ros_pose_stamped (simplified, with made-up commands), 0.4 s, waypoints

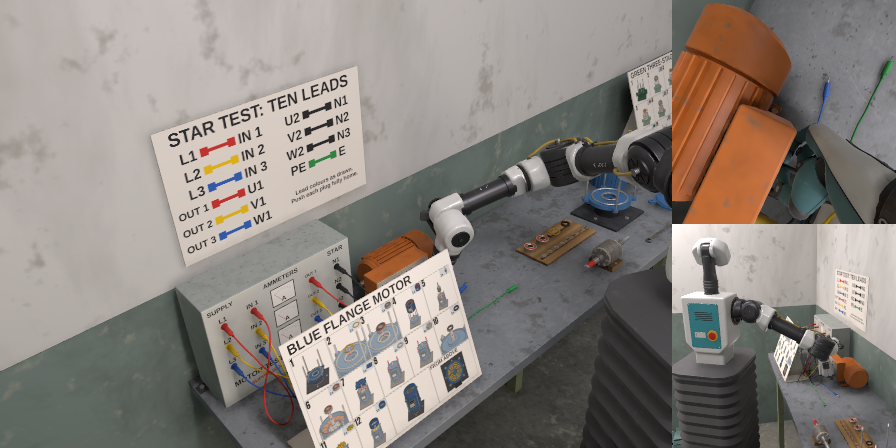R 381 -492 50, 77 3 -64, -61 -29 -74, 0, tips 17 36 105, 20 55 109, 7 45 62, -10 43 55, -22 43 50. Base. Camera 763 639 1004, -15 -84 -52, -97 24 -9
pose: {position: {x: 0.3812, y: -0.4920, z: 0.0505}, orientation: {x: -0.731, y: 0.537, z: -0.330, w: 0.263}}
gripper: {position: 0.0000}
thumb: {thumb_x: 0.0169, thumb_y: 0.0363, thumb_z: 0.1055}
index: {index_x: 0.0199, index_y: 0.0554, index_z: 0.1086}
middle: {middle_x: 0.0067, middle_y: 0.0453, middle_z: 0.0620}
ring: {ring_x: -0.0101, ring_y: 0.0434, ring_z: 0.0553}
little: {little_x: -0.0219, little_y: 0.0425, little_z: 0.0501}
base: {forward: 0.0000, left: 0.0000, turn_left: 0.000}

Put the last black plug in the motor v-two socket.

pose: {position: {x: 0.3801, y: -0.4904, z: 0.0515}, orientation: {x: -0.733, y: 0.533, z: -0.330, w: 0.265}}
thumb: {thumb_x: 0.0186, thumb_y: 0.0457, thumb_z: 0.0997}
index: {index_x: 0.0207, index_y: 0.0461, index_z: 0.1022}
middle: {middle_x: 0.0066, middle_y: 0.0446, middle_z: 0.0624}
ring: {ring_x: -0.0103, ring_y: 0.0437, ring_z: 0.0562}
little: {little_x: -0.0219, little_y: 0.0415, little_z: 0.0510}
base: {forward: -0.0001, left: 0.0004, turn_left: 0.000}
